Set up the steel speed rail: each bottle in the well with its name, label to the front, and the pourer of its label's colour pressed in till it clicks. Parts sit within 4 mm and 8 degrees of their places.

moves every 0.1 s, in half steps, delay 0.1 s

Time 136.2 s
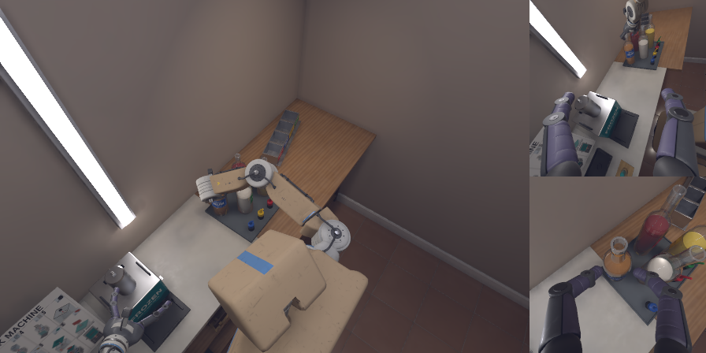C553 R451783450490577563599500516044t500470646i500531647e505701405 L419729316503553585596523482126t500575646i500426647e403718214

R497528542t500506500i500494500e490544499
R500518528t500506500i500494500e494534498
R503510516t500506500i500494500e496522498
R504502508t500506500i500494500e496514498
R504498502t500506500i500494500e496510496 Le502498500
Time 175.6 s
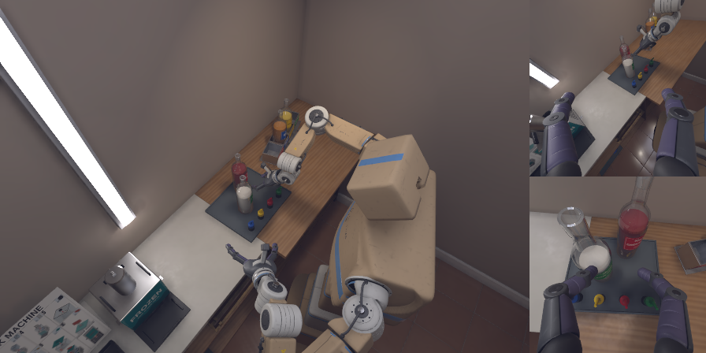C553 R499799464445575537555500584059t500462646i500538647e557716476 L496729355477553581597523512126t500575646i500426647e512719253

R491556410502506504500e444554405
R484552405506510508500e447562381
R484548405507512510500e460564372
R487542415507512510500e477560381
R490534428505510510500
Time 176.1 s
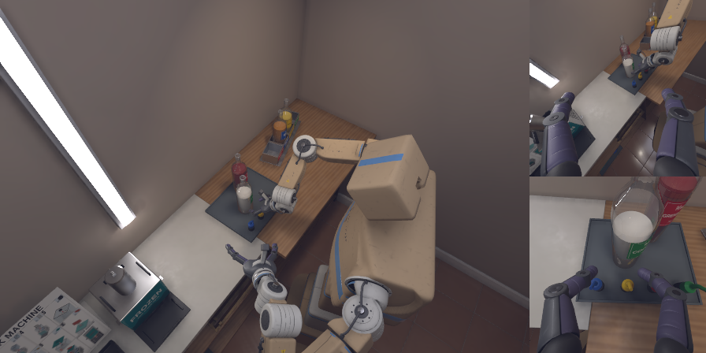C553 R495813442444571542560500580059t500462646i500538647e547729453 L496729355477553581597523512126t500575646i500426647e512718253

R493524448504508508500
R496512470e505526458
R501504488
hold
hold
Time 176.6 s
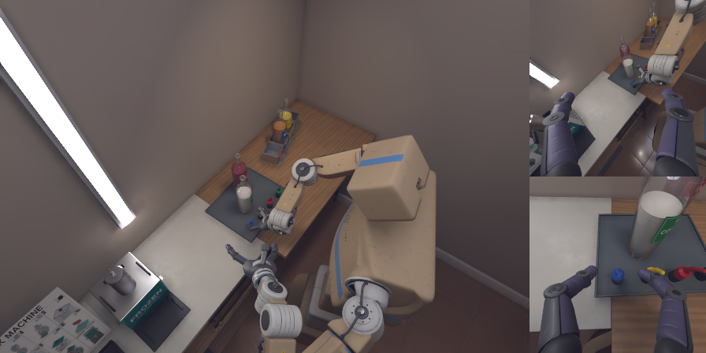C553 R493819430443567548564500577059t500462646i500538647e547738436 L496729355477553582597523512126t500575646i500426647e512718253

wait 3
R502496502
hold
hold
R504496502
hold
hold
